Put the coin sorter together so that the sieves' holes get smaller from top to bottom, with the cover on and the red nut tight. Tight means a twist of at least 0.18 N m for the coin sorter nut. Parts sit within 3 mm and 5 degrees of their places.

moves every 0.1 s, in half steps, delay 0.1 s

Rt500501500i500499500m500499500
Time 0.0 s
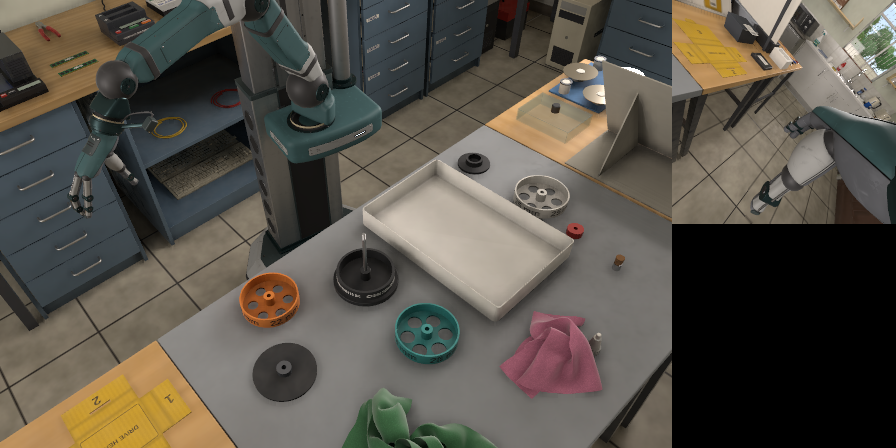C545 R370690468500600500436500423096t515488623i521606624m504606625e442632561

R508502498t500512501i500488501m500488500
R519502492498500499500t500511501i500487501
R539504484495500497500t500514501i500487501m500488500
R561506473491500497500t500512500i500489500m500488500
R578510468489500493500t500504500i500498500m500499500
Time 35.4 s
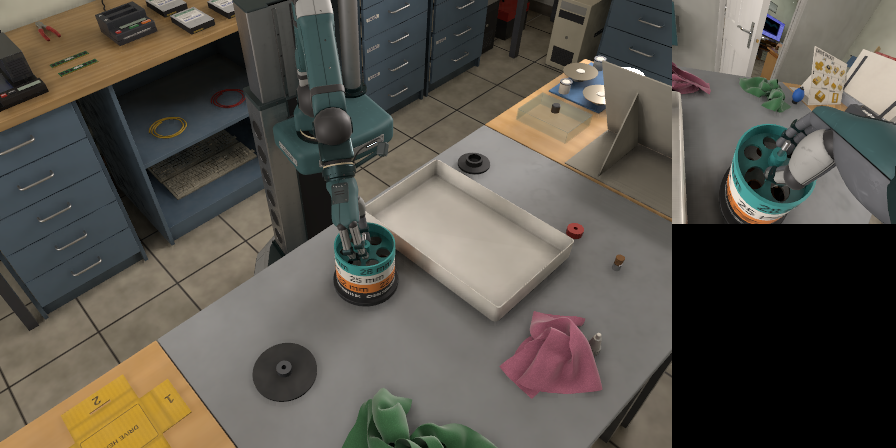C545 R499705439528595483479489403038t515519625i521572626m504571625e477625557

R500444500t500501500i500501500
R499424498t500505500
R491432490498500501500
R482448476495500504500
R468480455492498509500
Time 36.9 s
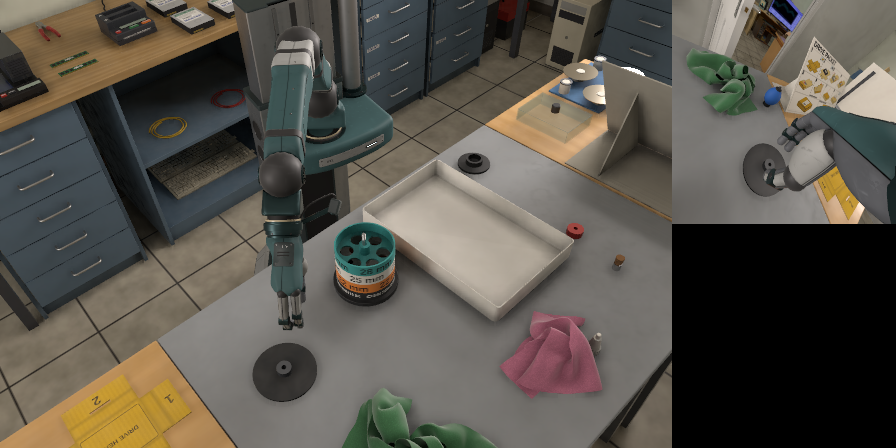C545 R468702398503600494490494401041t516519624i521575625m504575626e471644521

R462564451507500504500
R471558467
R482548480
R491530490500500500500
R496516493500500500500
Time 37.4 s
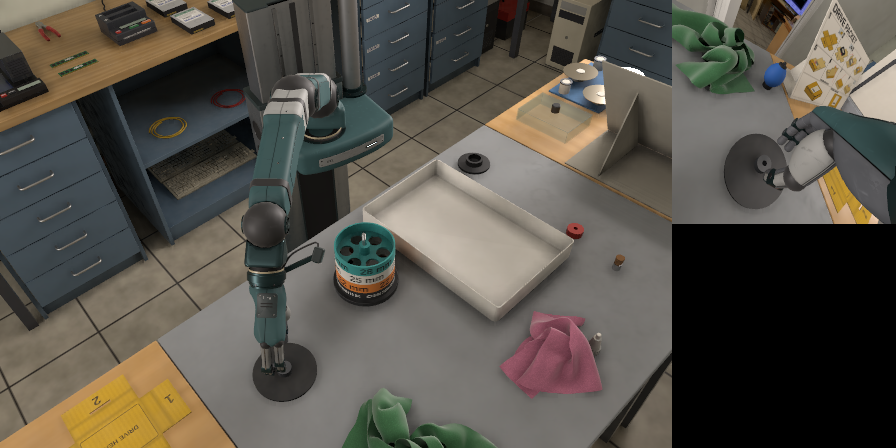C545 R460718388500600500491500400041t516519624i521575625m504575626e467662506

hold
hold
hold
R500514500
R501528502
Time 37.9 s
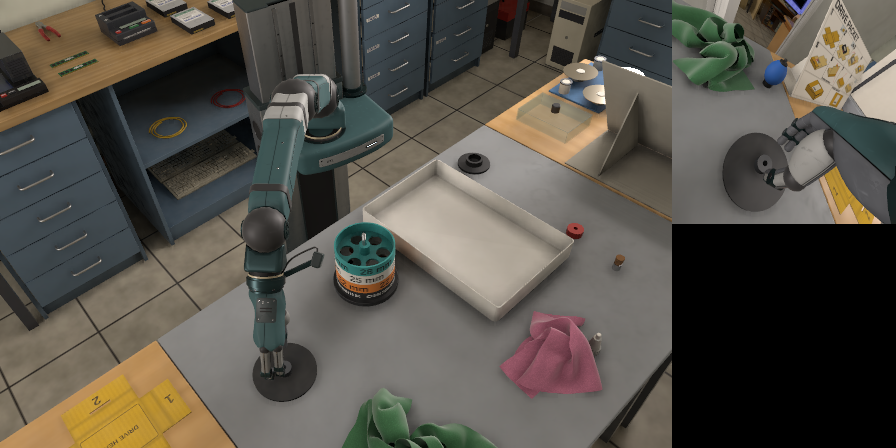C545 R460719387500600500491500400041t516519624i521575625m504575626e467664505

R502538501
R502540499
R500532500
R500518500
hold
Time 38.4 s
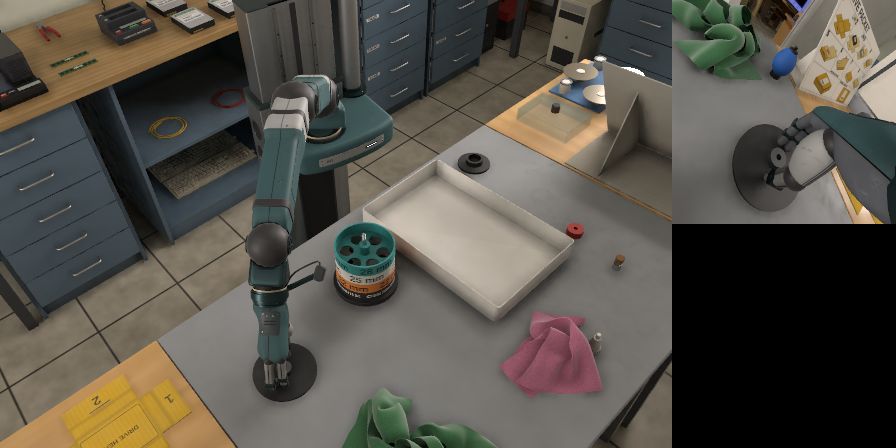C545 R460728388500600500491500400041t516519624i521575625m504574625e467665504

R500504500
Rm500501500
hold
Rt500505500i500495500m500495500
hold
Ri500495500m500495500
Rt500505500i500494500m500495500
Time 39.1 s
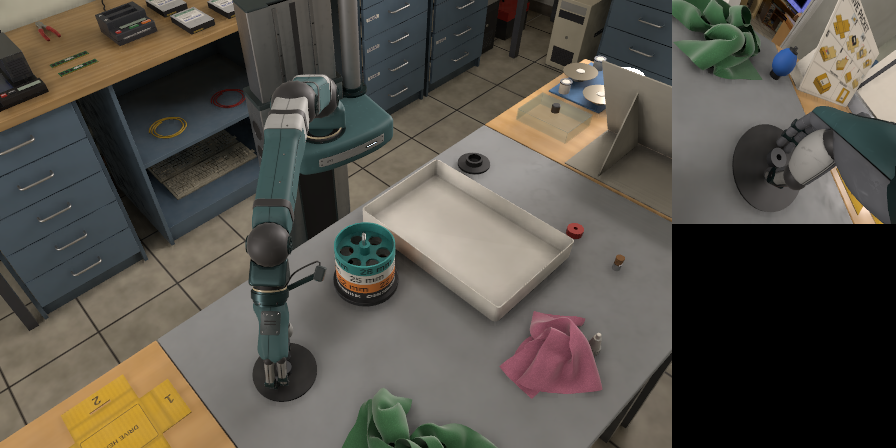C545 R460728388500600500491500400035t515521624i521571626m504570625e467665504

Rm500495500
Rt500504500i500494500m500495500
Rt499500500i500493500m500495500
Ri500492499m500495500
Ri500491499m500495500
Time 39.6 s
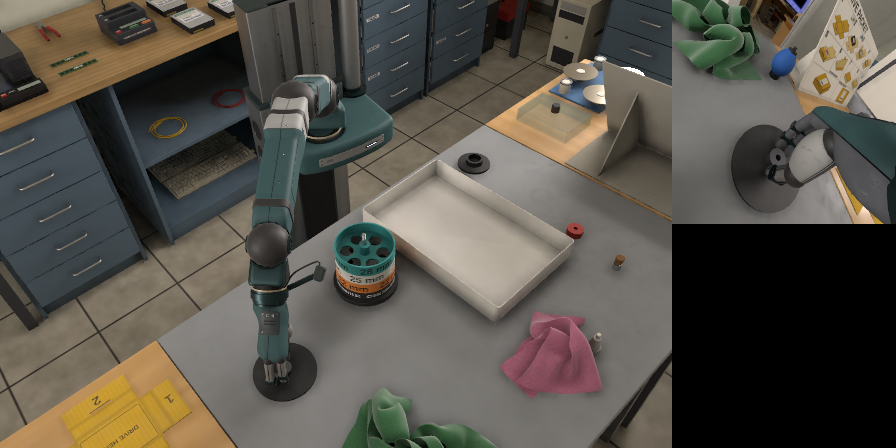C545 R460728387500600499491499400026t515524625i521566626m504563625e467665504

Ri500492500m500495500
Ri500499500m500495500
Rm500494500
Rt501505499i500495498m500499499
Rt501510498i499491498m500499499
Rt501516497i499489497m500498498
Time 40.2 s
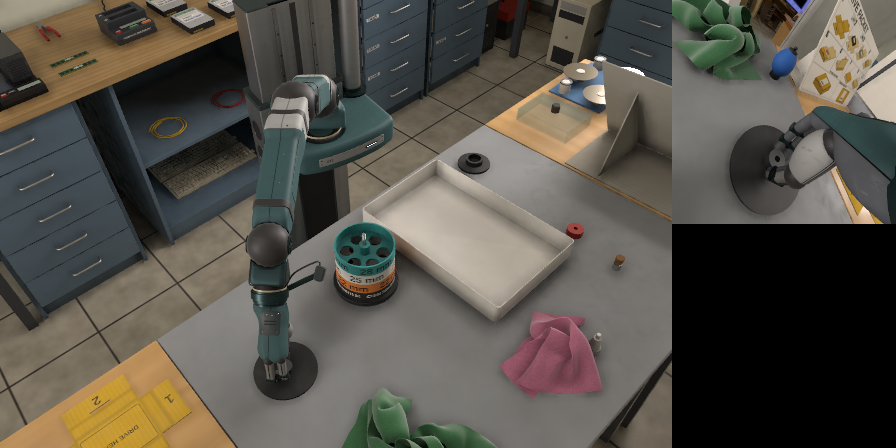C545 R460728387500600500491500400022t515522625i521560626m504558626e467665504

Rt501516497i499489497m500496498
R498502501
R498492501
R500476500
R501446504
R504424507
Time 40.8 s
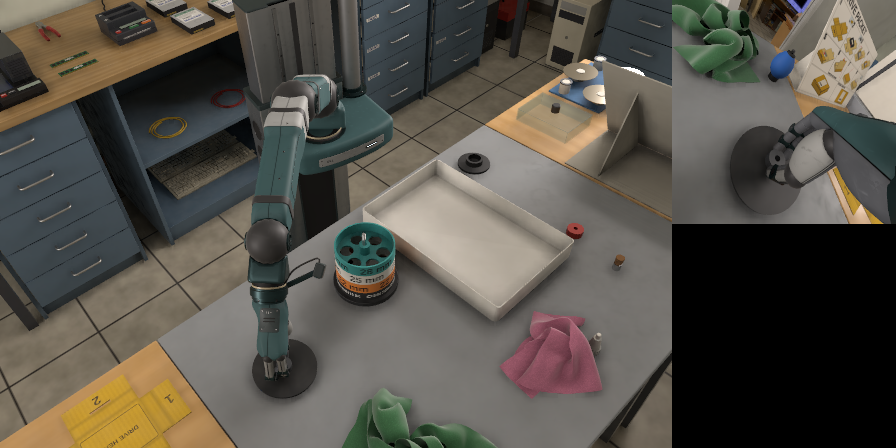C545 R460725388500600500491500400020t514524625i521560626m504558625e467665504

R508408512
R515404521500498500500
R524406530500496500500
R531412541500496500500
R540430555502494499500
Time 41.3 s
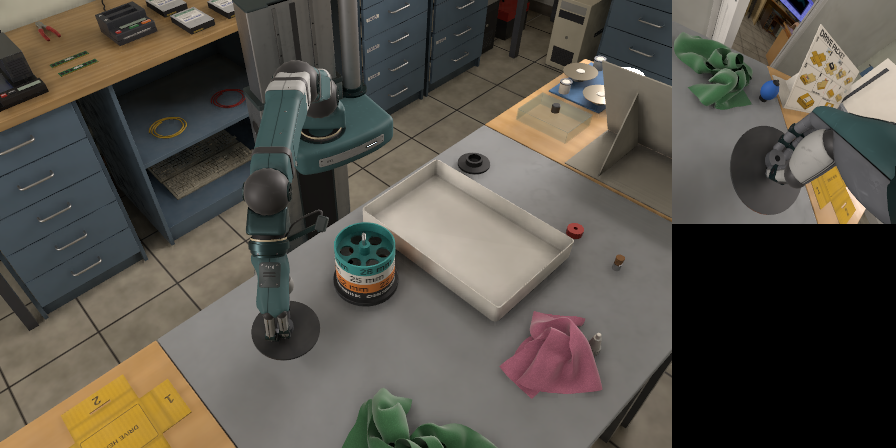C545 R464700393500600499493499400020t514524625i521560626m504558625e469657510

R547446567502492499500
R557468577500492500500
R560486580500490500500
R560496580502490499500
R558500574502490499500
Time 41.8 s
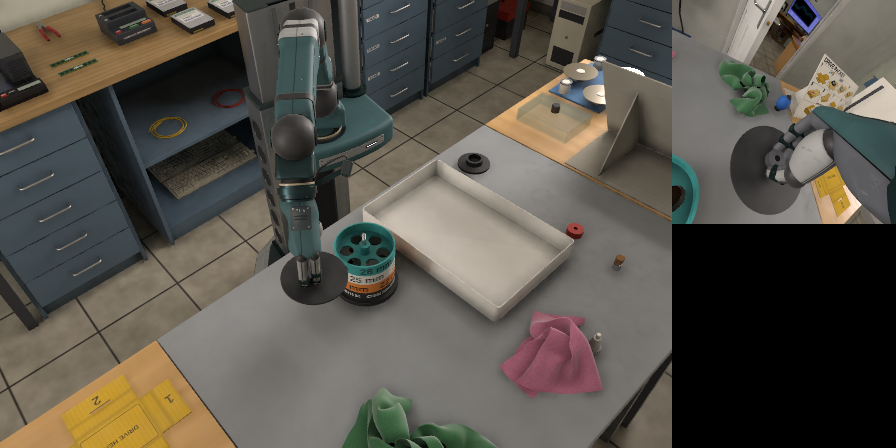C545 R478690413500600499501499400020t514524625i521560626m504558625e474638529

R548500561502492499500
R535500546502494499500t502515497i499488496
R523500527502496499500
R512500513
hold
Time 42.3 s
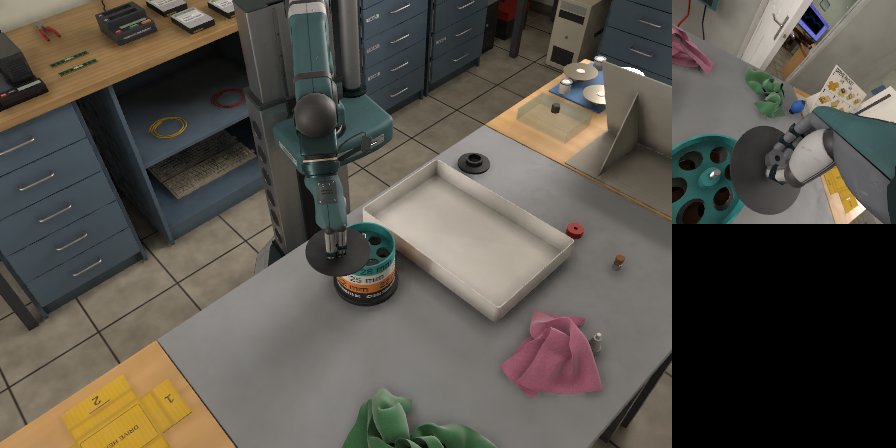C545 R488690426500600499506499400019t515524625i521560626m504557625e476630543

hold
hold
hold
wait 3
R510500512500498500500
R522500525499498498500
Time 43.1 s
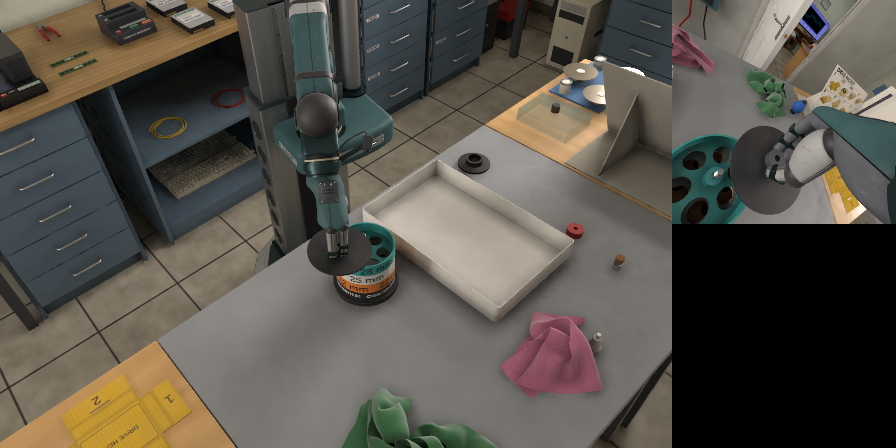C545 R488690426500600500507500400019t515524625i521560626m504557625e476630543

R537500541498498494500
R547502551498498494500
R543504546500498494500
R530506531
R517510514
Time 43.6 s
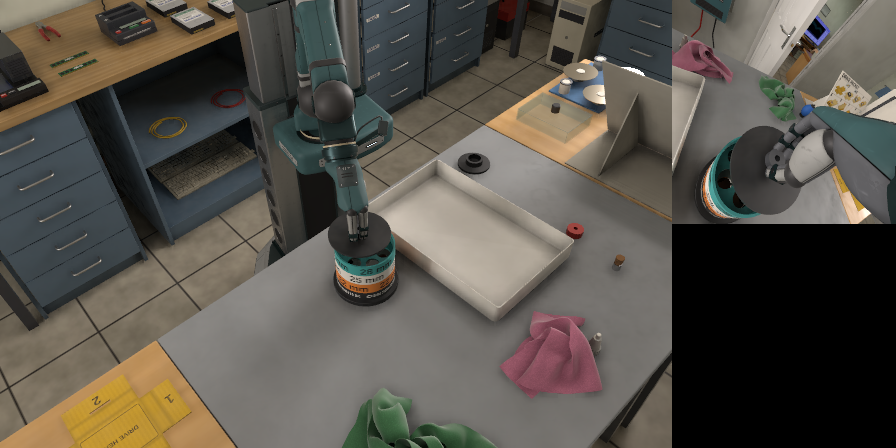C545 R498691437504600499508498400019t515524625i521560626m504557625e477626552

R506512505
R502512501500500500500
R502510499
Rt501515496m501497499
hold
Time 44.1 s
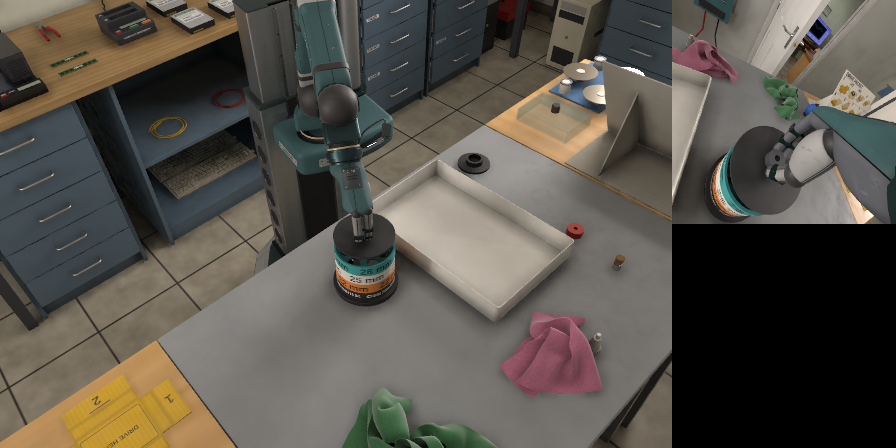C545 R500694438505600499509499400019t515524625i521560626m504557625e478626553

hold
R500508500
R500516500
R500522500
R500524500
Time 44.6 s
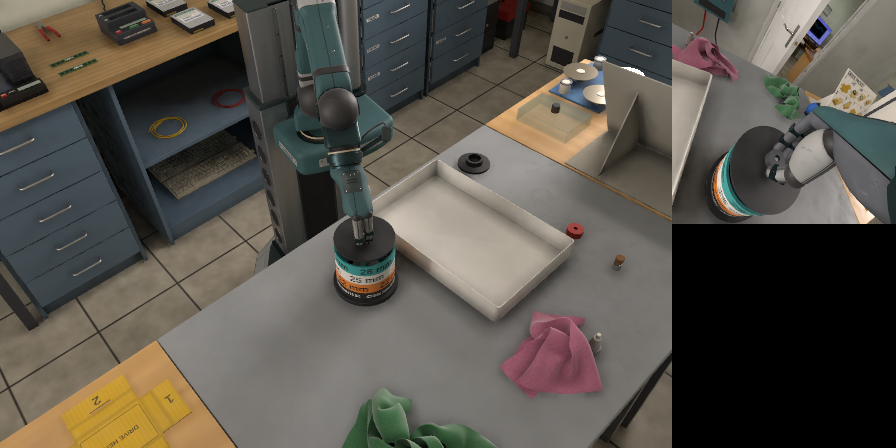C545 R500696438505600499509499400020t515524624i521560626m504558625e478626553

R500520500
R500512500
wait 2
R500500500t501511498i500490497m500498500
Rt500504499i500497499m500499500
Rt500499500i500501500m500501500
Rt500497500i499503500m500503500
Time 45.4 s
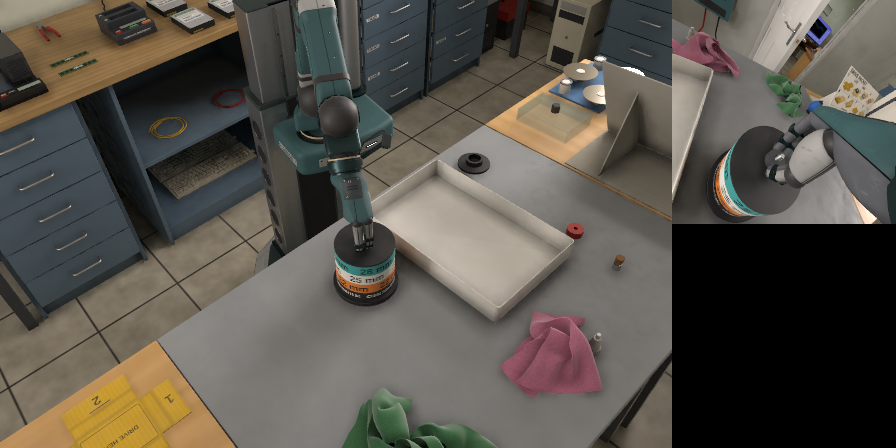C545 R500700438505600499509499400021t515523625i521560626m504558626e478626552

Rt500495500i499505500m500506500
R500496500t501486500i499519499m500517500
R500484500t501490500i500516499m500516500
R502468501t500498500i501511499m500513500
R507448502498498501500i501502500
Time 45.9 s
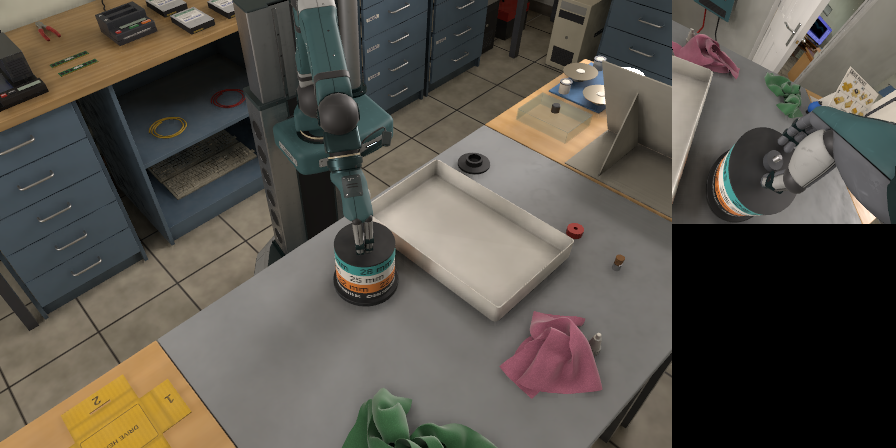C545 R500697439505600499509499400049t515512625i520577626m504574626e478626553

R516438506496496499500t500504500
R543456512494490500500i500499500
R572482518489484499500
R592502522487480498500
R604514527484478496500
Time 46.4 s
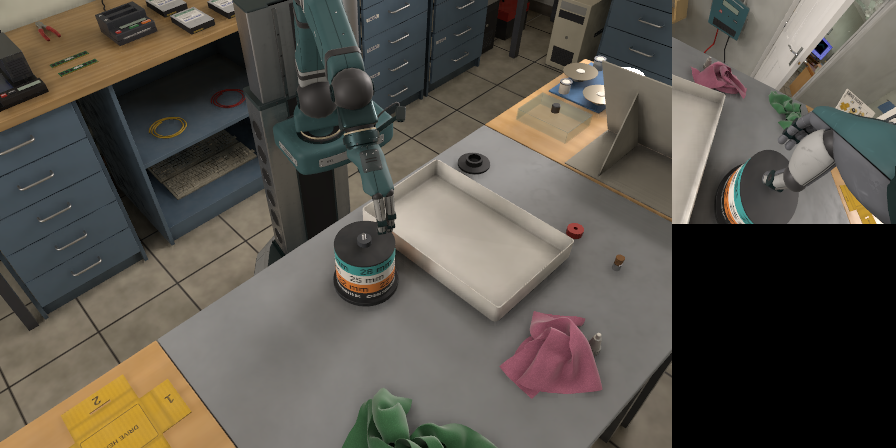C545 R511687441506600493518492402047t515516625i521577626m504578626e479625557

R611518527484476496500
R611518529486476496500
R611518529491476497500
R613518529493476498500
R612518527495478497500
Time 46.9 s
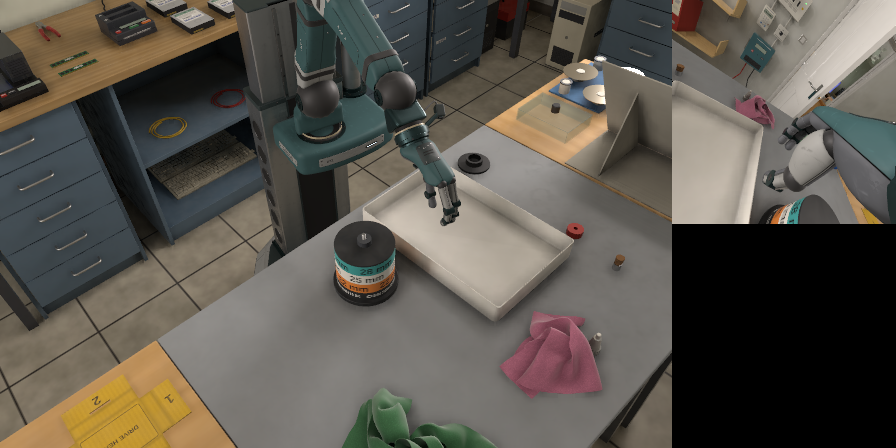C545 R540692448511598483539480410046t515516625i521577625m504578626e482625559

R612518527498478499500
R613516529501478502500
R615516528503478503500
R615516528506480505500
R614516526509480508500
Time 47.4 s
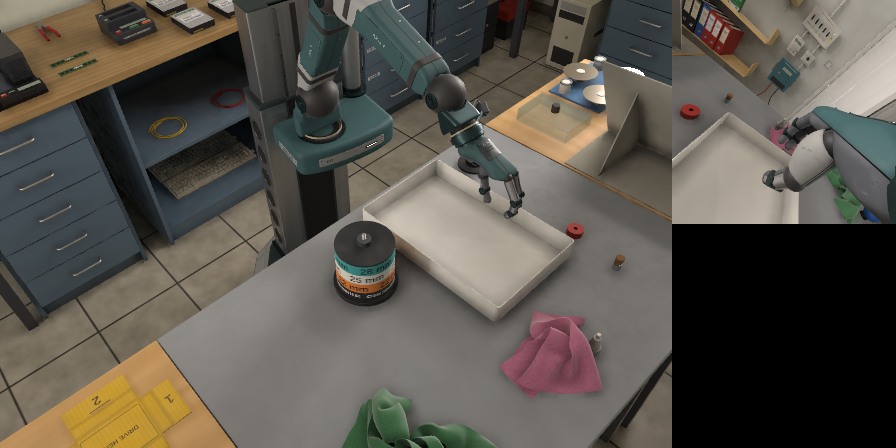C545 R570696455512598485557481420046t515516625i521577625m504578626e491628553

R612516527511480509500
R612520527512482511500
R606528525509484510500
R601538524509484508500
R588552522506486507500
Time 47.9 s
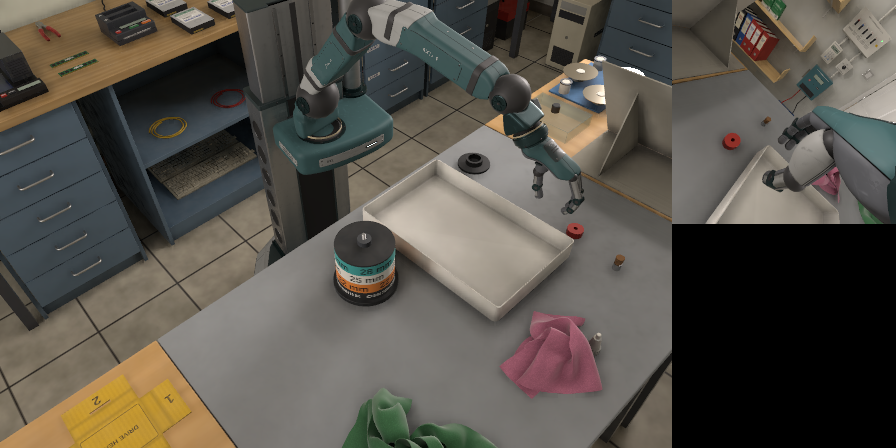C545 R599702462504600497571495430046t515516625i521577625m504578626e509638543

R572562518504490505500
R555562515503492503500
R536554510
R521534506499498498500
R509516503
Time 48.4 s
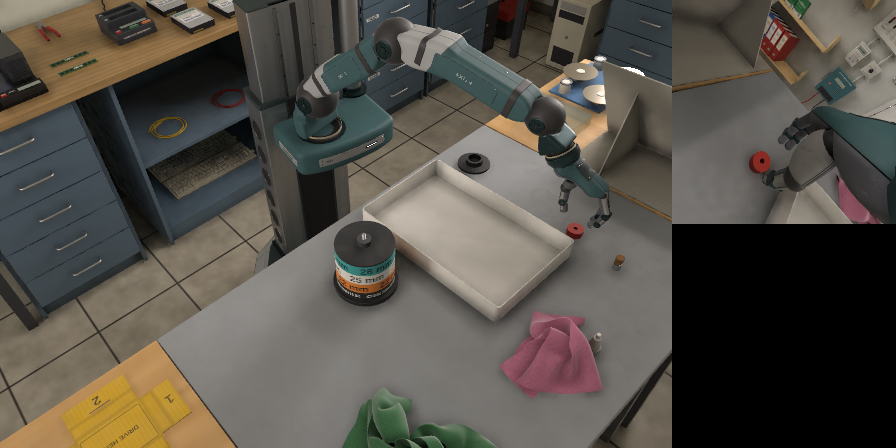C545 R614718465499600500577501436046t515516625i521577625m504578626e522650537

hold
R500502500500500500500
R500500500
hold
R500502500
R500514500
R499528502
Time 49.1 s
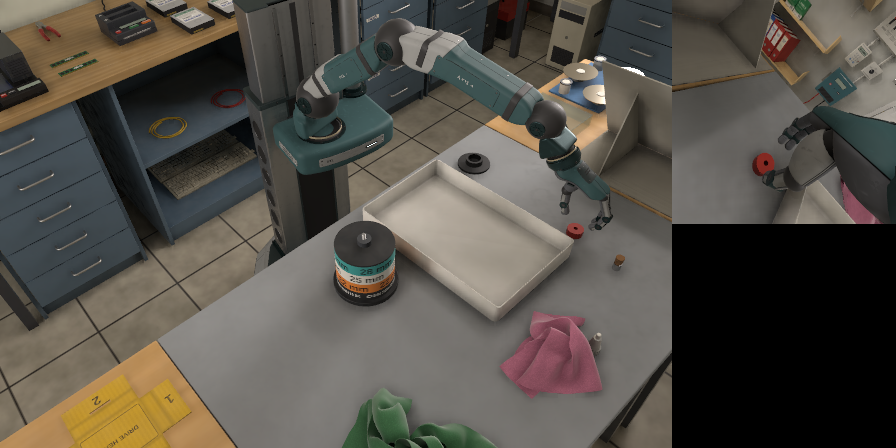C545 R615719466500600500577500436046t515516625i521577625m504578626e523651537

R499540502
R500544500
R500532500
R500518500
hold
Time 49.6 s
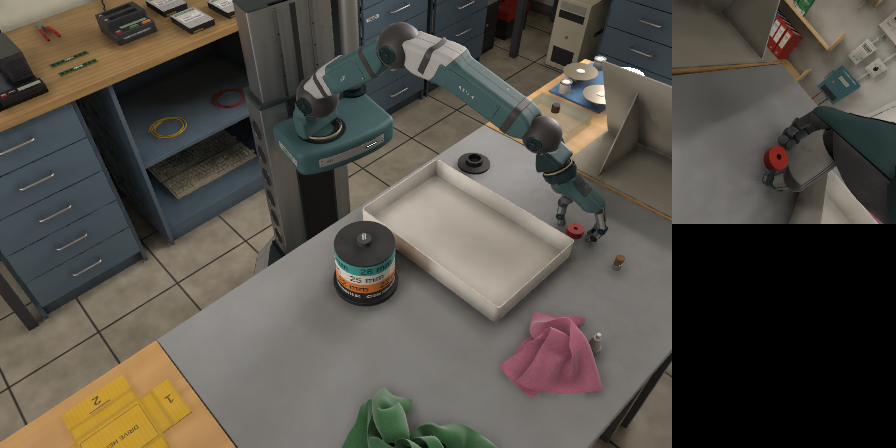C545 R615728466500600500577500436046t515516625i521577625m504578626e524653536

hold
hold
Rt500505500i500495500m500494500
R501500502
Rt500505500i500495500m500494500
Rt500505500i500495500m500494500
